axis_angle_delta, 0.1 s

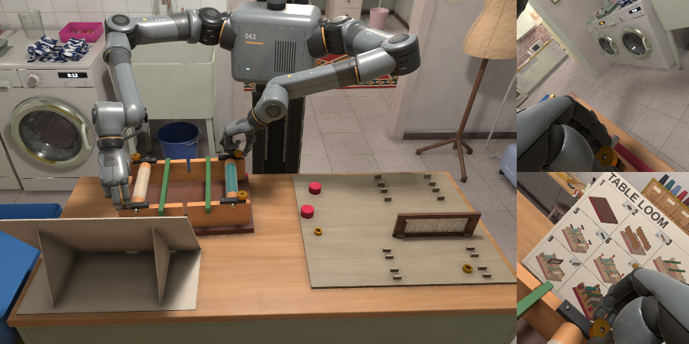R 694 -279 126, 4 2 -100, 92 38 4, 20, tips 17 28 123, 25 64 124, 6 65 125, -14 43 56. L 404 -44 127, 0 -4 -100, 10 99 -4, 24, tips 17 -27 123, 25 -67 124, 6 -67 124, -13 -40 66. Base. Camera 1439 228 839, -79 -16 -60, -21 98 1

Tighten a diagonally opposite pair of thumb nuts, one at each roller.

right position: 0.0 0.0 0.0; gripper: 0.5; thumb: 0.0 1.2 -0.3; index: 0.0 -0.3 -0.1; middle: 0.0 -0.7 -0.3; ring: 0.0 0.0 0.0
left position: 0.0 -0.1 0.1; rotation: 0.01 0.01 -1.00 1.2; gripper: 0.5; thumb: 0.3 -2.8 -1.1; index: -0.1 1.3 -0.4; middle: 0.0 1.2 -0.5; ring: 0.0 0.0 -0.3
base: 0.0 0.0 0.0
